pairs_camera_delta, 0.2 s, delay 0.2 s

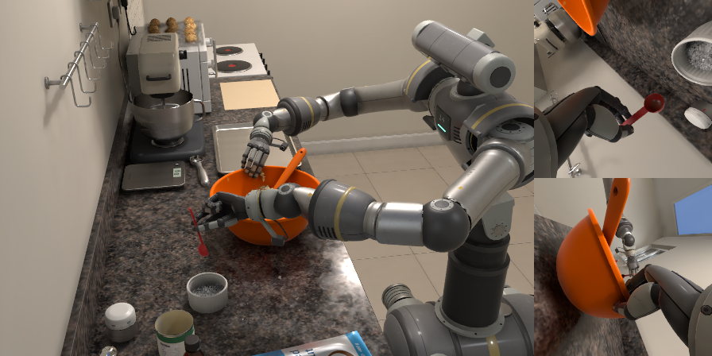R -35 -10 1637, -34 92 -20, 19 -14 -97, 0, tips 13 30 104, 18 41 105, 3 43 105, -10 47 102, -24 41 92. L -144 101 1252, -86 38 -33, 44 24 -87, 7, tips 12 -29 104, 20 -49 105, 5 -49 104, -8 -36 47, -18 -35 43. Camera 1769, -3 -89 -46

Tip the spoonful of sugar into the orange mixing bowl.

R: position x=+0 y=+0 z=+0 rotation rx=-0.1 ry=+0.1 rz=-0.1 thumb thumb_x=+3 thumb_y=+10 thumb_z=-3 index index_x=+0 index_y=-4 index_z=-2 middle middle_x=+0 middle_y=-4 middle_z=-2 ring ring_x=+1 ring_y=-4 ring_z=-1 little little_x=+0 little_y=+0 little_z=+0 | L: position x=-7 y=+78 z=+14 rotation rx=+3.6 ry=-0.3 rz=-0.6 grip=-7 thumb thumb_x=+2 thumb_y=-13 thumb_z=-5 index index_x=-1 index_y=+7 index_z=-3 middle middle_x=+0 middle_y=+5 middle_z=-2 ring ring_x=+0 ring_y=+0 ring_z=+0 little little_x=+0 little_y=+0 little_z=+0
